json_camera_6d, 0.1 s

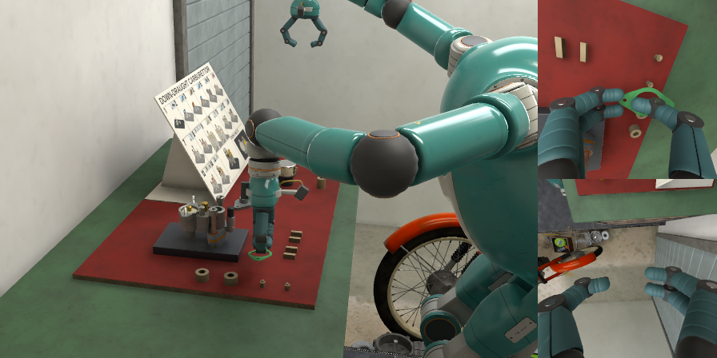R 106 -407 1778, -3 92 39, -98 -10 16, 42, tips 0 -30 129, 12 29 130, -12 29 130. L -14 136 1095, -3 98 21, -3 21 -98, 8, tips 0 13 129, 12 -12 131, -12 -12 131. Base. Camera 610, 2 -92 -39
{"right": {"position": [0.106, -0.407, 1.778], "rotation": [-0.184, 0.381, -0.906, -0.983, -0.095, 0.160], "gripper": 0.042, "thumb": [0.000, -0.030, 0.129], "index": [0.012, 0.029, 0.130], "middle": [-0.012, 0.029, 0.130]}, "left": {"position": [-0.014, 0.136, 1.095], "rotation": [0.999, 0.040, -0.024, -0.032, 0.210, -0.977], "gripper": 0.008, "thumb": [0.000, 0.013, 0.129], "index": [0.012, -0.012, 0.131], "middle": [-0.012, -0.012, 0.131]}, "base": [0.000, 0.000, 0.000]}

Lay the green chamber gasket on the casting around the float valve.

{"right": {"position": [0.106, -0.407, 1.779], "rotation": [-0.184, 0.380, -0.906, -0.983, -0.095, 0.160], "gripper": 0.042, "thumb": [0.000, -0.030, 0.129], "index": [0.012, 0.029, 0.130], "middle": [-0.012, 0.029, 0.130]}, "left": {"position": [-0.020, 0.103, 1.115], "rotation": [0.998, 0.053, -0.027, -0.040, 0.257, -0.965], "gripper": 0.006, "thumb": [0.000, 0.011, 0.128], "index": [0.012, -0.011, 0.130], "middle": [-0.012, -0.011, 0.130]}, "base": [0.000, 0.000, 0.000]}
